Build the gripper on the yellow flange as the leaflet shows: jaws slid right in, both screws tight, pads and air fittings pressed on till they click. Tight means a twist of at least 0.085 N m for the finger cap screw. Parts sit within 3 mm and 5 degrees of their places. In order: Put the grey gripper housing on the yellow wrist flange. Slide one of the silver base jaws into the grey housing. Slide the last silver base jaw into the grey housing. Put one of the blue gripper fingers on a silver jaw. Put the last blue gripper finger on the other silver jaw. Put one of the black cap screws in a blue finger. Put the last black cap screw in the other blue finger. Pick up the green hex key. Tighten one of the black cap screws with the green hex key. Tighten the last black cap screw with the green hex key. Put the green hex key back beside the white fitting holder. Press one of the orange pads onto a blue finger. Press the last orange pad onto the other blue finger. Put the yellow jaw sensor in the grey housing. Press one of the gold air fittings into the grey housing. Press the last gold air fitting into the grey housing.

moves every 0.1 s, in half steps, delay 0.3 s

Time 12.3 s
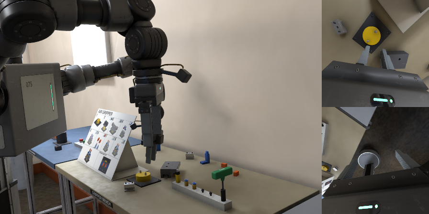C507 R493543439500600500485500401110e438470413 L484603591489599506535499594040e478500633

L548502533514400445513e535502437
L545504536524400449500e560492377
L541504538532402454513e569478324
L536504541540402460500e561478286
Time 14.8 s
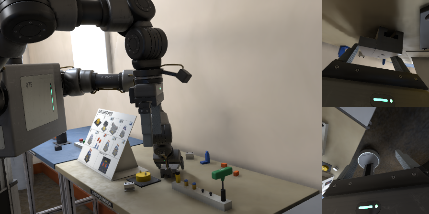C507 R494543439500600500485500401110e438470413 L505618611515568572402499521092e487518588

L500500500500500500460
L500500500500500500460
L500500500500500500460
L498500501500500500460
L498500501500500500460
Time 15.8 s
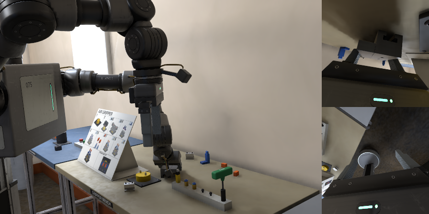C507 R493543439500600500485500401110e438470413 L505619610515568572402500521071e487519588

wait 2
L500490500498500501500
L500478500494502500500
L502462499484502503500
L499452498473504506500
L500448494455506512500e488414623
L499454490442508516500e471428670
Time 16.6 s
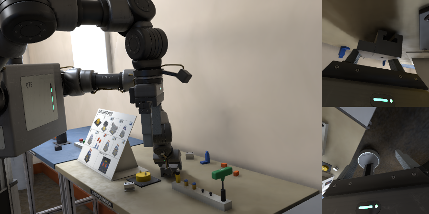C507 R494543439500600500485500401110e438470413 L505617610516570570402500522071e488517589

L500464487434508518500e454464695
L502476487433508519500e440500690
L502482487433508519500e431522670
L502486485433510519500
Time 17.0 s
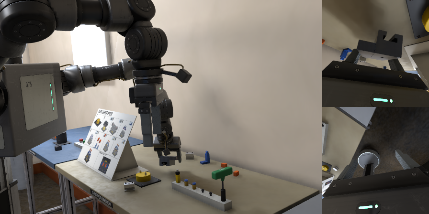C507 R493543439500600500485500401110e438470413 L505608609511588545403499526071e486503610

L502488485431510521500
L502490485432510523500
L500496485432510523500
L498502486434510523500
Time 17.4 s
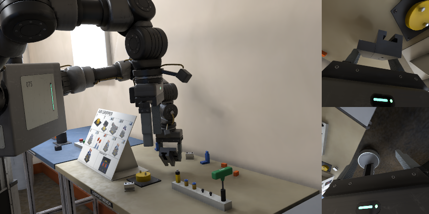C507 R494543439500600500485500401110e438469413 L505606606500600503405499532071e474505642

L498510488436508524500
L499516490441508525500
L500520492453506519500
L500520494467504515500
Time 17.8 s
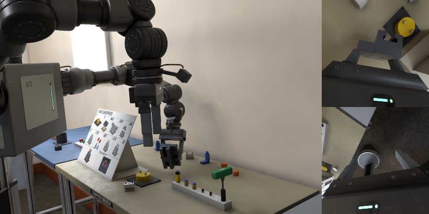C507 R493543439500600500485500401110e438469413 L505606604484591462407500538071e466511654

L499512498483502507500
hold
hold
hold
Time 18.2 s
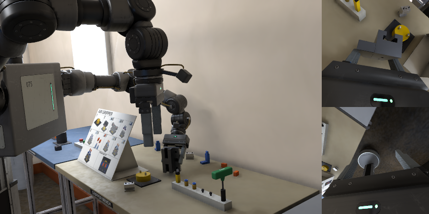C507 R494543439500600500485500401110e438469413 L505610602472574439409500541071e468521652

hold
L500496500498500501500
hold
hold
hold
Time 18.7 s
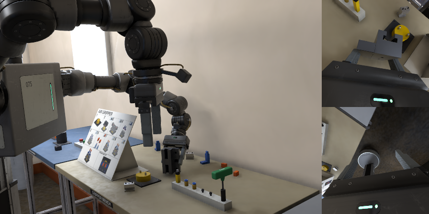C507 R493543439500600500485500401110e438469413 L505611602472573438409500542071e468522651

hold
hold
L499496498
L497496499
L497496499
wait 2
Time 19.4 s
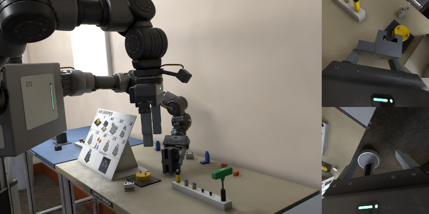C507 R494543439500600500485500401110e438469413 L505611602472573438409500542071e468522651

hold
L500500500
L500504500
L500506500
L500506500
L500504500
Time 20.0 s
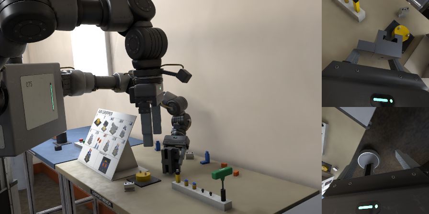C507 R494543439500600500485500401110e438469413 L505611602472573438409500542071e468522651

L500504500
hold
L497502499
hold
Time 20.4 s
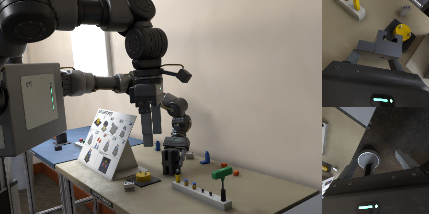C507 R494543439500600500485500401110e438469413 L505613602472573438409500542071e469524650

L498498501
hold
hold
hold
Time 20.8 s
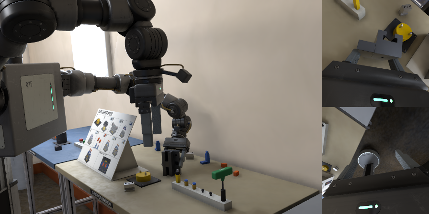C507 R493543439500600500485500401110e438469413 L505613602472573438409500542071e469524650

L500500500
hold
L499502498502502499523
hold
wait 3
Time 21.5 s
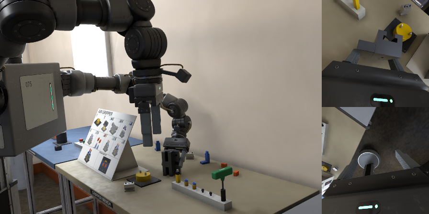C507 R493543439500600500485500401110e438469413 L505613602471573438409500542071e469524650

hold
hold
L498494501507500496500
L497488499518500490500
L499480496535500483500e491452519
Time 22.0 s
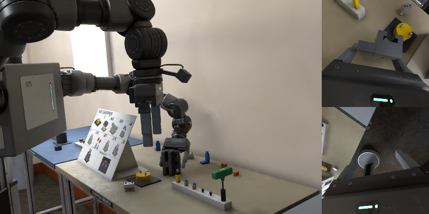C507 R493543439500600500485500401110e438470413 L505614602471573439409500542094e469524650

L498478494549498476500e494442514
L496480495561498473500e504440499
L496484495564500472500e518448476
L499490496566500471500e533454452
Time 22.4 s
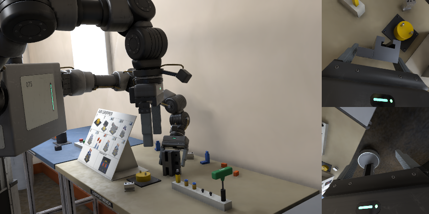C507 R493543439500600500485500401110e438470413 L505612602477584450409500542094e468520652

L501492496568500470500
L499494496568500468500
L499496496568500468503
L497498497566500471500
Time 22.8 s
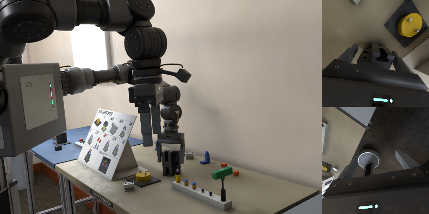C507 R493543439500600500485500401110e438469413 L504609601495599488409500541094e470510649

L494502495568500470488e561502320
L491504497566500471500e548500292
L487504498564500472473e530506273
L484502501552500478500e510516309
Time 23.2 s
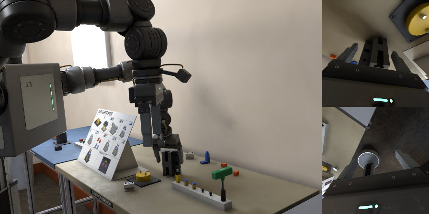C507 R493543439500600500485500401110e438470413 L504608600514594531409500541097e481506628

L482502503537500484500e497526363
L487504506520498492500e495518424
Le496510468
L499502503
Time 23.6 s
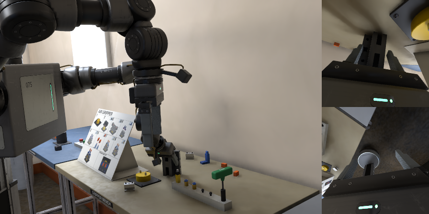C507 R493543438500600500485500401110e438470413 L502609600529573562409500542070e487507591

hold
hold
hold
hold
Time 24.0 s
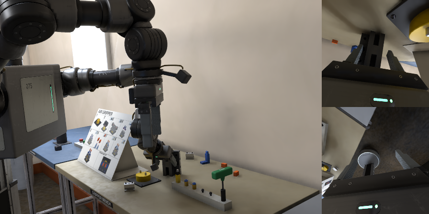C507 R493543439500600500485500401110e438470413 L500609601530568567409500541070e487510581

hold
hold
hold
L502506506500502500500
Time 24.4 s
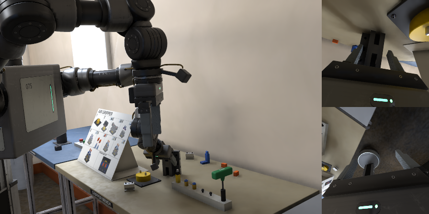C507 R493543439500600500485500401110e438470413 L500609600530568567409500541070e487510582

L505510511
L507514515
L507510510e502512514
L504506507500502500500
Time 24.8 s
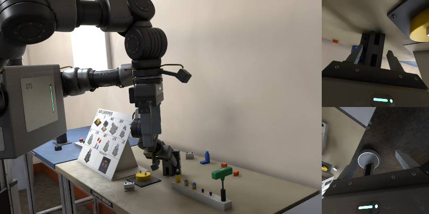C507 R493543439500600500485500401110e438470413 L501610601530568567409500542070e487510582

hold
hold
hold
L497500499500500500460
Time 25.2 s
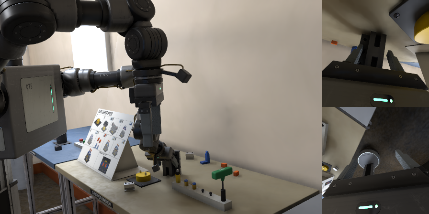C507 R493543439500600500485500401110e438470413 L502611603531568566409500542070e487512584

L500500500500500500460
L500500500500500500460
hold
L500500500500500500460
L500500500500500500460
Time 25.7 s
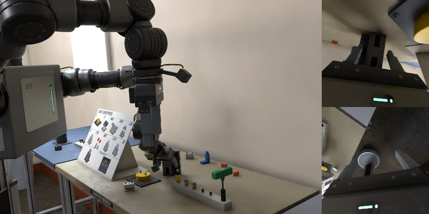C507 R493543439500600500485500401110e438470413 L502611603531568566410500543063e487512584

L500500500500500500490
L500500500500500500490
L500500500500500500490
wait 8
L500488500498502501500
L499476498494508502500
L498456494487520506500
L493446490480532510500
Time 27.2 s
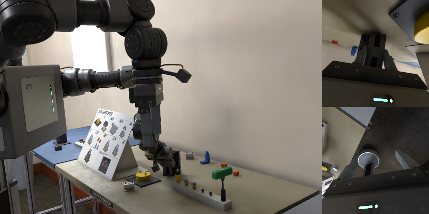C507 R493543439500600500485500401110e438470413 L502611603531568566410500543044e487512584

L489444485472544519500
L486454481468554527500
L483466480468560531500e465458676
L483476480470562532500e454500690
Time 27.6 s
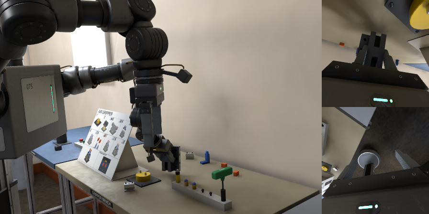C507 R494543439500600500485500401110e438470413 L501604601536576554417500556044e487503592

L482482483473562536500e445528680
L481486485476562539500e443534648
L478488484480562542500e453522598
L476490484484562543500e469508556
